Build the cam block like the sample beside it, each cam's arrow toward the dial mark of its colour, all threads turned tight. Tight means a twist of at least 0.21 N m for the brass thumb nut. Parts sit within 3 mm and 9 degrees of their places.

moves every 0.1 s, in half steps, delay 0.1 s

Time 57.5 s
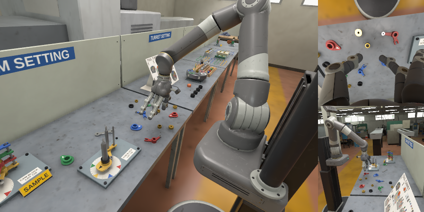C530 R512620458498600497440496420046t500464676i530622659m500534678r470624657e585490429

R568532594502472499500
R568534594502472499500
R566532593501472502500
R563532585501474502500
R544534560502482499500
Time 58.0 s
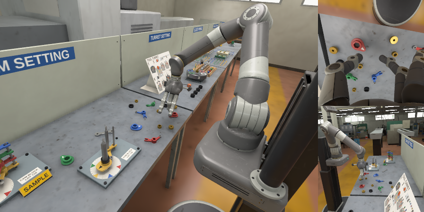C530 R531629485498600496464496407047t500464676i530622659m500534678r470624657e597502441

R522534531502490499500
R506520511
hold
hold
hold
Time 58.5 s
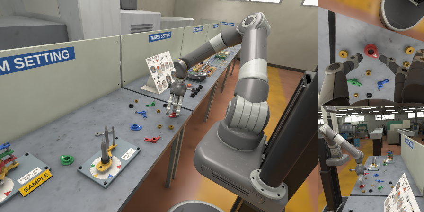C530 R538636494499600496473496404047t500464676i530622659m500534678r470624657e600508446

hold
hold
R499516498
R499532498
R499538498e500522520
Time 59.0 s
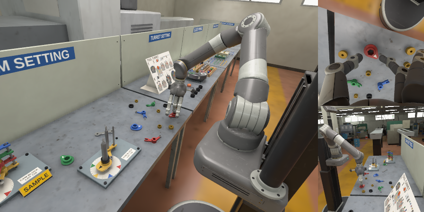C530 R538638493499600497473496404047t500464676i530622659m500534678r470624657e600508447

R502538499t500504500i500502498m500496500e500522520
R502532499t500512500m500488500e497518515
R499522498e496512508
Rt500501500m500498500e498506504
R500504500t500506498i500501499m500490497r500497503
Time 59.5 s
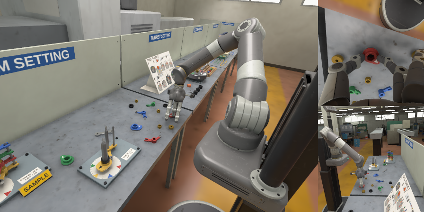C530 R538646493499600496473496404032t500471676i530621660m500526678r470624657e599513451

Rt500513495i500497502m500480492r500493506
Rt500518494i500494505m500474490r500493506
Ri500493506r500492506
Rt500518494i500495504m500475491r500492506
Ri500495503r500492506
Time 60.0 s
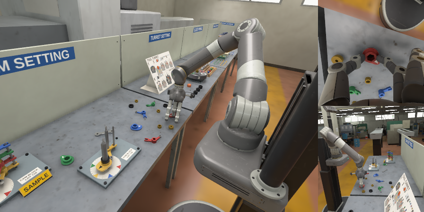C530 R538646493499600497473496404030t500472675i530613667m500525677r470616664e599513451

Rt500517494i500496503r500492505
Rr500492505
Rr500492505
Ri500501499r500492505
R500496500r500492504
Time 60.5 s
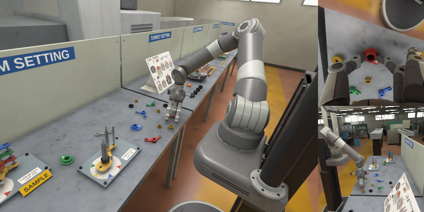C530 R538646493499600496473496404030t500472675i530608670m500525677r470604672e599513451

R500490500
R499480498
R497472492500506500500r500497501
R482468473500524500500
R465468451500544500500
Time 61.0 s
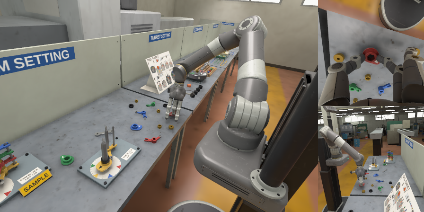C530 R537642492499600497469496405030t500472675i530604673m500525677r470596676e599511449

R450468435500556500500
R447470427499564498500e462456466
R447472427499566498500
R447472427500566500500
R447472425500566500500
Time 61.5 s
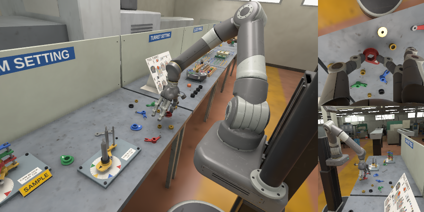C530 R523634474498600498422497437030t500472675i530603673m500525677r470595676e589499440

R447472425498566501500
R447472427498566501500
R447472427498566501500
R446472426498566501500e459472450
R446472426500566500500e462476451
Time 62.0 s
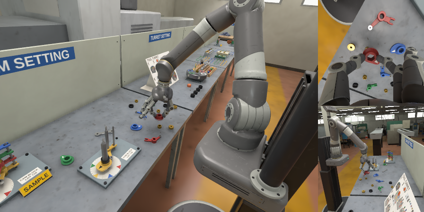C530 R508626453497600500400497496030t500472675i530603673m500525677r470595676e576488426

R448472426500566500500
R446472426498566501500
R446472426498566501500
R447472427498566501500
R447472427498566501500
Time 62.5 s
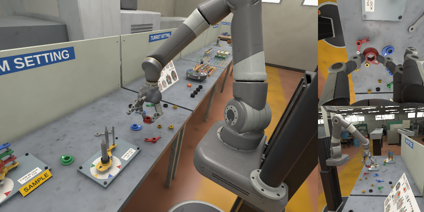C530 R494619432497600502417497556030t500472675i530603673m500525677r470595676e565482412

R447472427500564500500
R447472427500564500500
R446474426498566501500
R447474425498566501500
R447472425498566501500e471504482
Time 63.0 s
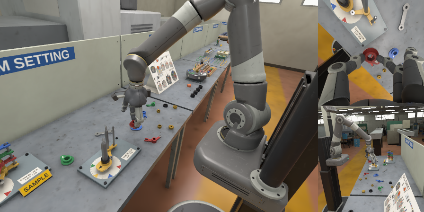C530 R479612412499600503467497594030t500472675i530603673m500525677r470595676e556480401

R447472427500566500500e469506486
R447472427500566500500e465508484
R446472426500566500500
R447472425498566501500
R448474426498564501500
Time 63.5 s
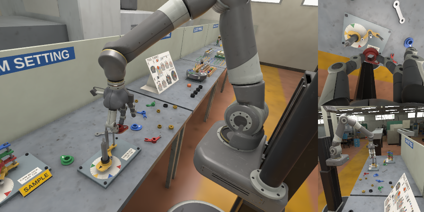C530 R464604391502600503529496596030t500472675i530603673m500525677r470595676e547482396

R452476434501560502500
R464486450500546500500
R477498467498528501500
R490502487498514501500
hold
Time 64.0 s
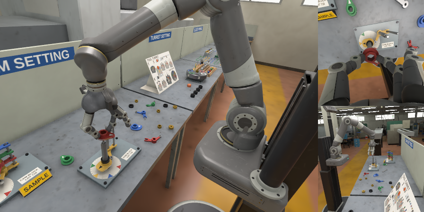C530 R454601377502600502567497575030t500472675i530603673m500525677r470595676e538485391

R500498500
hold
R500500500
R500514500501500502500
R502528499
R500536500
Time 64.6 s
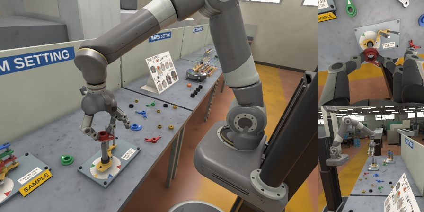C530 R454603377502600503567497574030t500472675i530603673m500525677r470595676e537485391

R500538500
R501536502
R501534502e481514512
R500548500
R500562500
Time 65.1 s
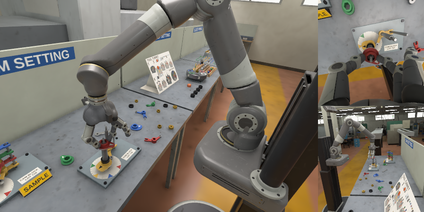C530 R454614377502600503567497574030t500472675i530603673m500525677r470595676e533488393

R500566500
R500562500
R500546500
R500528500t500513496i500503498m500481494
Rt500504499i500501499m500493499
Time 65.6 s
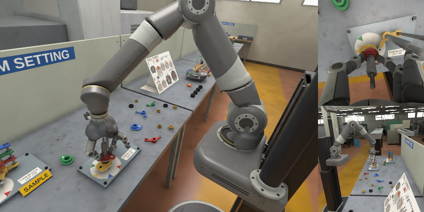C530 R454630377502600503567497574030t500472675i530603673m500525677r470595676e524494395

Rt500499500i500501500m500501500
R500500500502500499500t500498500m500502500
Rt500497500m500503500
Rt500497500i500501499m500503500
Rt500497500i500502499m500503500r500504498
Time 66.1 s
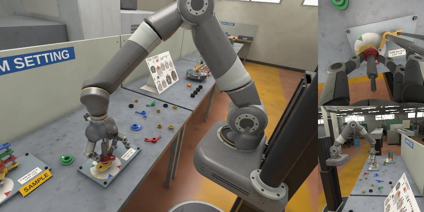C530 R454630377502600503567496574036t500469675i530603673m500528677r470595676e523495394

Ri500501500m500503500
R500496500
R500476500t500499500i500508495r500511494
R500452500t500499500i500514490m500501500r500516491
R500426500t500499500r500516490e540472500
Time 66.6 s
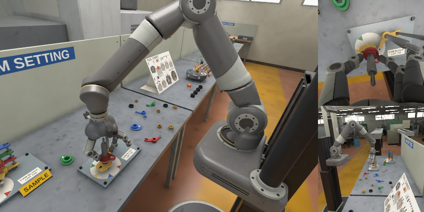C530 R454626377502600503567496574041t500467676i530608670m500531678r470603672e524494394

R501408502t500503500i500514489m500497500r500518487e549468498
R509402511t500504499i500508493m500494499r500511491
R517406522t500502500i500506495m500498500r500508493
R534432547t500505499i500503497m500494499r500502499
R552462574497500500500t500510498i500498501m500486496r500495504
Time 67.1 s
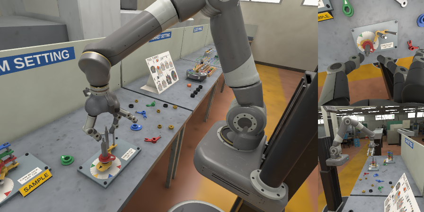C530 R456602381502600504567496574036t500469675i530623659m500528677r470623658e538485392

R561500586t500501500i500501499m500498500r500501500
R565528588t500497501i500502498m500505502r500502498
R564542587500498500500
R564544590t500497501
R565544591e521498527
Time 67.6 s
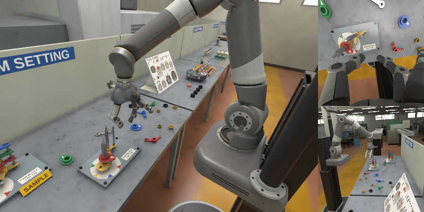C530 R473606404501600502566498575034t500470675i530624657m500527678r470624657e552480393

R564544590500500500500
R564546587
R564544587500500500500
R564544587500500500500
R565544588500500500500
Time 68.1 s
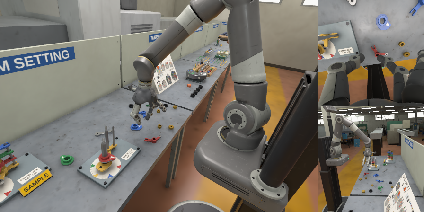C530 R491619429501600501566499575035t500470676i530624657m500528678r470625657e556480401

R564544590
R563542588500500500500
R563542585e515520556
R558542579500500500500
R539540554
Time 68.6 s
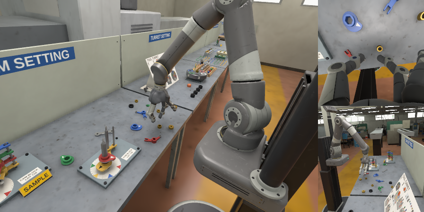C530 R509631453500600500566500575035t500470676i530624657m500528678r470625657e559485415

R519536525
R506522508
hold
hold
hold
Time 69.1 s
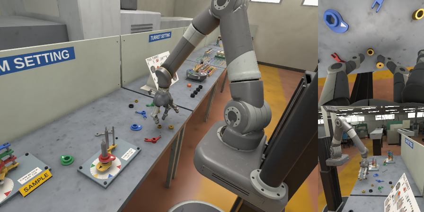C530 R513637458500600500566500575035t500470676i530624657m500528678r470625657e559489423

hold
hold
R499514498
R499530498500498500500
R499540498
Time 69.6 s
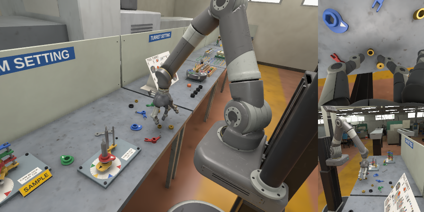C530 R513639458500600500566500575035t500470676i530624657m500528678r470625657e558489423

R500538500t500504500m500496500
R502530499t500512500m500488500
R500522500m500488500
R500512500t500501500m500498499
Rt500502499i500498502m500494497r500497503
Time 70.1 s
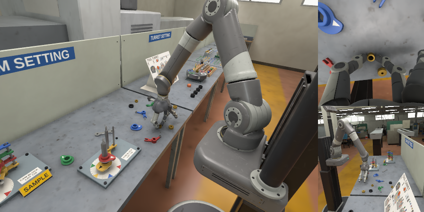C530 R512647458500600500565500576021t500477676i530624657m500521679r470625657e554494428

Rt500505497i500493506m500489495r500494505
Rt500507498i500493506m500488496r500493506
Rt500507498i500492506r500492506
Ri500492506r500492506
Ri500492506r500492506
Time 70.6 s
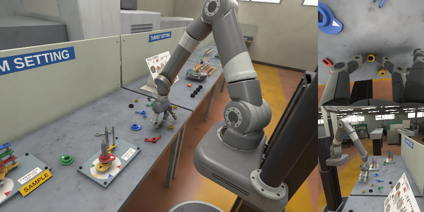C530 R512648458500600500565500576020t500477675i530616664m500520677r470616663e554494428

Ri500492505r500492505
Ri500492505r500492505
Ri500492505r500492505
Ri500492505r500492505
R500494500i500492504r500492504
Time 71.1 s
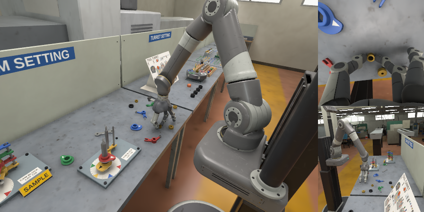C530 R512648458500600500565500576020t500477675i530604672m500520677r470605671e554494428

R500488500r500493504
R499482498i500496502r500494503
R495476494i500496502
R479462479500504500500
R458450459500508500500
